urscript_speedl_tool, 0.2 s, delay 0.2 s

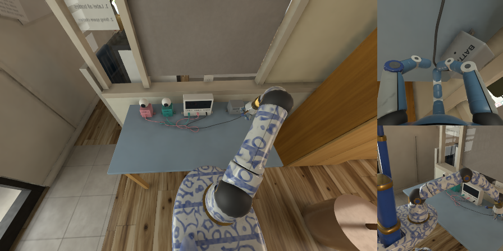R 426 710 653, -5 90 43, -10 -43 90, 14, tips 0 -28 136, 8 -4 136, -8 -3 136. Base. Camera 786, 0 80 60, 100 0 0

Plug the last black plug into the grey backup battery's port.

speedl(in_tool([0.012, -0.004, 0.013, -0.04, -0.01, 0.02]), a=5)
rq_move(227)
set_thumb([0.000, 0.000, 0.000])
set_index([0.000, 0.000, 0.000])
set_middle([0.000, 0.000, 0.000])
set_base([0.000, 0.000, 0.00])
